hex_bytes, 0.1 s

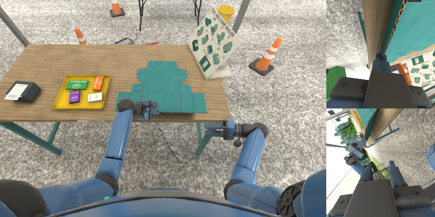R 223 730 342, -93 32 18, 26 93 -26, 44. L -38 745 454, 55 76 35, 2 -42 91, 3. Base. Head 0 57. Camera 1609, 0 84 54, 100 0 0

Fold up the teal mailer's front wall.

80080080080080080087F80979D7C575E7E28AFFFF800800800800800
